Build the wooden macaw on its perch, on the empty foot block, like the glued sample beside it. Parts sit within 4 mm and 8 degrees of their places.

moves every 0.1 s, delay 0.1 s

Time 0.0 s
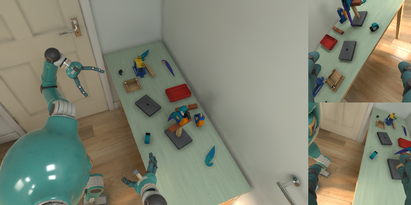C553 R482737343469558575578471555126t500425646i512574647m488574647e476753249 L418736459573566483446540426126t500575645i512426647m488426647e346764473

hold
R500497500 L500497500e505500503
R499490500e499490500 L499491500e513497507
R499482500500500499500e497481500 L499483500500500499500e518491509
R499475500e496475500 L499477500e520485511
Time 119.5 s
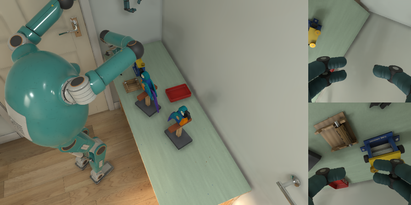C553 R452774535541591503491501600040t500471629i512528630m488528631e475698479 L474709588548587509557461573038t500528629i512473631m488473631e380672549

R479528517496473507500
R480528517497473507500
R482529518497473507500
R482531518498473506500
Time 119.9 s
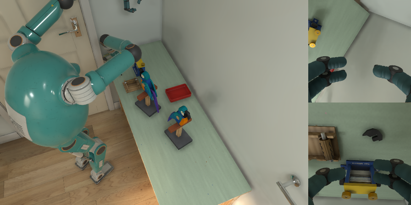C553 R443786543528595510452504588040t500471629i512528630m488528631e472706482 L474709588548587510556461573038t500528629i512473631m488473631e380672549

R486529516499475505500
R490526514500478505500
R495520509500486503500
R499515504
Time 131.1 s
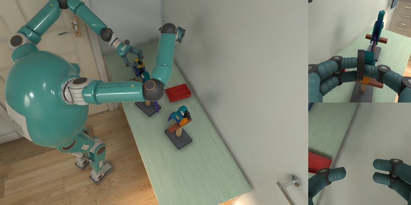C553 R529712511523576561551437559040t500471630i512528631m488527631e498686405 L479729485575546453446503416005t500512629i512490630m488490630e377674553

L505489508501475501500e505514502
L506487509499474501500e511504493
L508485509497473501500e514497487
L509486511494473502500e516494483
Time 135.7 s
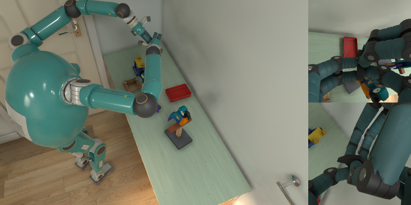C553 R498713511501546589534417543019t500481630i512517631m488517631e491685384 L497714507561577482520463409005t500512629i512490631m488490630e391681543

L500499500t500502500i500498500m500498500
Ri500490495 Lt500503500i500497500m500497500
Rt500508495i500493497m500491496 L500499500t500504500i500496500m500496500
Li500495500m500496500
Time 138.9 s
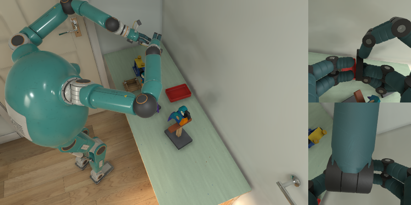C553 R498713511501546589534417543019t500480630i512517631m488516631e491685384 L495714506584554496520463409013t500516629i512485631m488485631e383681551

Lt500496500i500505500m500505500
Lt500502500i500501500m500501500
Ri500494498 Lt500498498i500502498m500503498
Lt500494495i500505496m500506496
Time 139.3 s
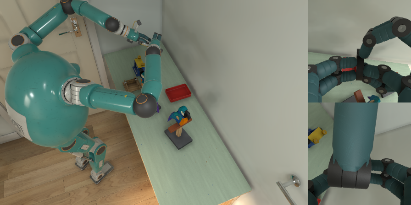C553 R498713511501546589534417543019t500481630i512517631m488516631e491685384 L495715506584554497520463409008t500514629i512488631m488488631e383681551

Lt500491494i500507496m500507495
hold
Rt500509495m500491495 Lt500492496i500508497m500508497
Rt500510494i500493497m500490495
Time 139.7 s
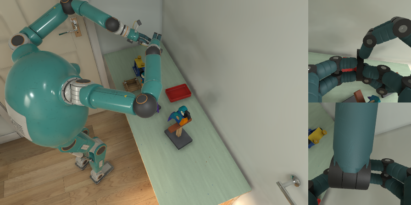C553 R498713511501546589534417543019t500481630i512517631m488516631e491685384 L496715506584554497520463409005t500512628i512489630m488489630e383681551

Rt500511493i500492497m500489494 Lm500508496
Rt500508495i500494498m500491495 Li500508496
Rt500509495
Rt500510494i500493497m500490494
Rt500511493i500492496m500489494
Rt500512493
Rt500509495i500494497m500491495
Rt500503498i500498499m500497498
R500500499t500499500i500501500m500501500
Rt500497500i500502500m500502500
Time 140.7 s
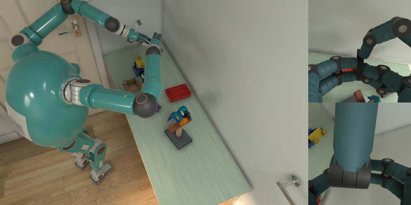C553 R498713511501546589534417543019t500481629i512517631m488517631e491685384 L495715506584554497520463409005t500512628i512489630m488490630e383681551

R500500500t500496500i500504500m500504500
Rt500495500i500505500m500505500
Ri500505500m500506500
Rm500504500
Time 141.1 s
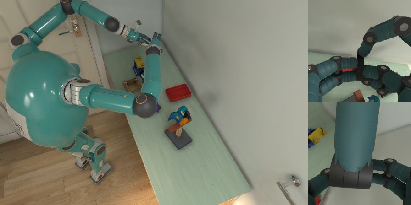C553 R498713510501546589534417543028t500476629i512521631m488521631e490684384 L495714506584554496520463409005t500512628i512490630m488490630e383681551

R500497495
R500494489
R502493484499500500500m500500499
R506493480497500499500t500501500 L501500499
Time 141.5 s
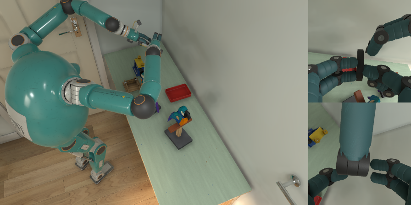C553 R498712507501546589534417543032t500475629i512524631m488524631e489683382 L495714506584554496520463409005t500512628i512490630m488490630e383681551

R521504481490498496500 L508504494499500500500
R538518485482496493500 L516508486498501500500
R546528490479496492500 L518510486491504502500
R547533493480499491500e517514525 L514509489483509504500
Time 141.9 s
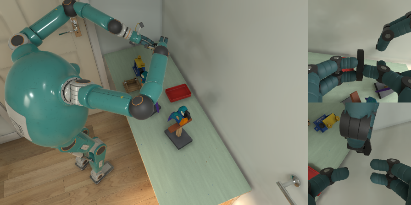C553 R510716500502562578526424560031t500476629i512524631m488524630e488682381 L500717502584554493518461410005t500512628i512490630m488490630e386682548

R543537496483502492500e514511523 L508507492478511504500
R538541497487506493500e512512520 L504507492477511503500
R534547498492509495500 L502509491477512501500
R530552499496512498500 L500511490477512499500
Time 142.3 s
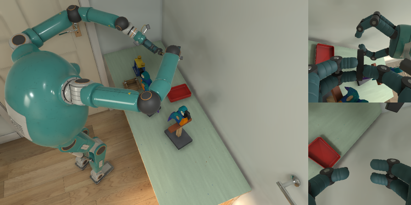C553 R528734497512578562522437575031t500476629i512524631m488524630e494688390 L503720497577552463508434425005t500512628i512490630m488490630e388692549

R524551501501513501500 L495509489477512496500
R516554501504513502500 L489511489478512493500
R508549501504509502500 L484512488482511488500
R502539502502504501500 L480512488486509483500
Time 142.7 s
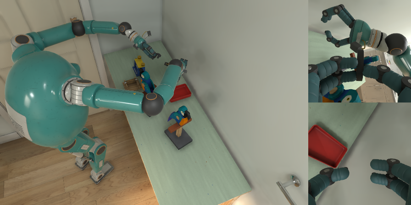C553 R538757498522577560536437568031t500476629i512524631m488524630e497696395 L500723492571528435491413452005t500512628i512490630m488490630e387716550

R500523502 L479511489495507478500
L479510491504504476500
R499500500 L481507491511503477500
L484507493515503479500
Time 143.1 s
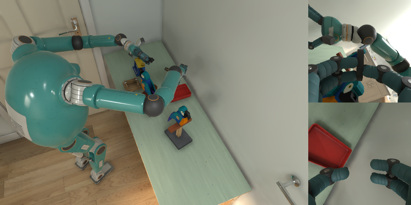C553 R538765498523576560538436567031t500476629i512524631m488524630e498700396 L491726488570503428459419457005t500512628i512490630m488490630e379741547

L486507494517502480500
L487506495518502481500
L487505495520502482500
L488505495521502483500
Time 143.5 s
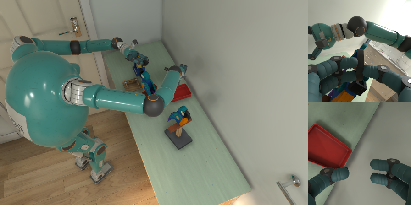C553 R538765498523577560538436567031t500476629i512524631m488524630e498700396 L484728486568500427437449442005t500512628i512490630m488490630e374749545

L489505496521502485500
L489506496521503486500
L491507495520503487500
L494509494517502488500
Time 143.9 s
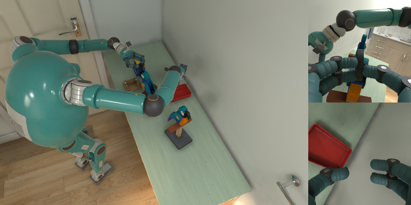C553 R538765498523577560538436567031t500476629i512524631m488524630e498700396 L479731484567507426427486433005t500512628i512490630m488490630e371750547

L499510495511501493500
L502510496504501498500
L502506497
Lt500493497i500508495
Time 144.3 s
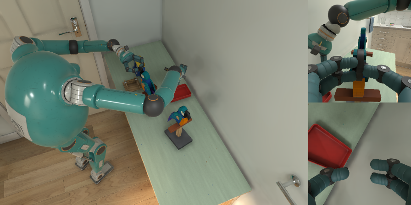C553 R538765498523577560538436567031t500476629i512524631m488524630e498700396 L479735482566511426426502433005t500512628i512490630m488490630e371750547

hold
hold
L501500500
hold
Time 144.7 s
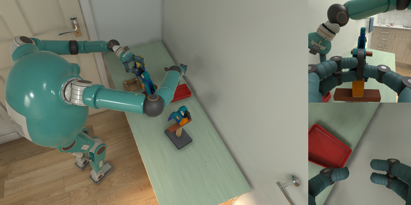C553 R538765498523577560538436567031t500476629i512524631m488524630e498700396 L479735482566511426425501433005t500512629i512490630m488490630e371751547

hold
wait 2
L501499499500500501500
L502499498499501501500
L503499498499501502500
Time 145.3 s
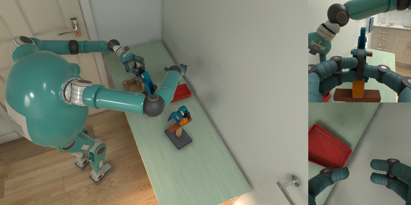C553 R538765498523577560538436567031t500476629i512524631m488524630e498700396 L479735481566511426425500434005t500512629i512490630m488490630e371750547

L503500499499501502500
L501502499
L500504499
L500505499
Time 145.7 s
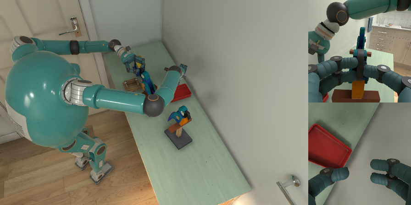C553 R538765498523577560538436567031t500476629i512524631m488524630e498700396 L480736481565512425424498435005t500512629i512490630m488490630e372750546

L500506500
L500506500
L500505500
L500505500
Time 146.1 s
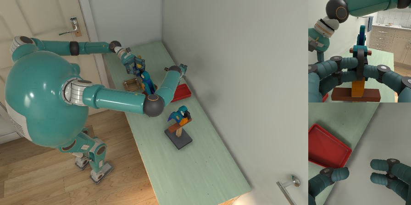C553 R538765498523577560538436567031t500476629i512524631m488524630e498700396 L480738481565512425424498434005t500512629i512490630m488490630e372751545

L500505500
hold
hold
L499500500t500493497i500507496m500507496
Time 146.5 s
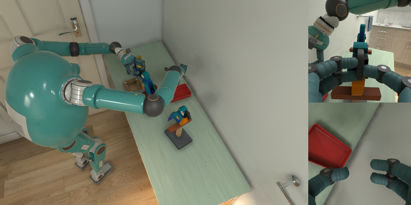C553 R538765498523577560538436567031t500476629i512524631m488524630e498700396 L480740481565512425424498434005t500512629i512490630m488490630e372752545

Lt500497499i500503499m500503499
Lt500501500i500499500m500499500
L500500501t500502500i500498500m500498500
Lt500503500i500497500m500497500
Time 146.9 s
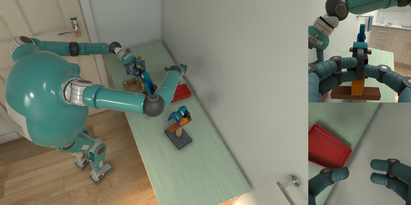C553 R538765498523577560538436567031t500476629i512524631m488524630e498700396 L480740481565512425424498434007t500513629i512489630m488489631e371752545

Lt500504500i500496500m500496500
Lt500506500i500494500m500494500
R503492503505501500500 L497499503t500504500
R507481506512503500500 L493498507t500500501i500499500m500499500
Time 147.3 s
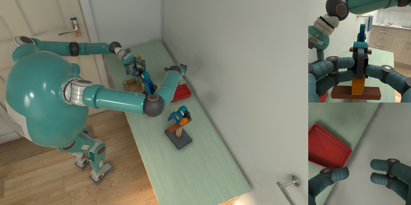C553 R538765498523576561538435566031t500476629i512524631m488524630e498700396 L480740481565512425424498434018t500518629i512484630m488484631e371752545

R511469506519504499500 L491498512501500498500t500507500i500492500m500492500
R513459505524504499500 L491499515503499495500i500492500
R513458500524503499500 L496500513506499488500t500507500
R511462495521502498500 L503500511509498481500t500503500
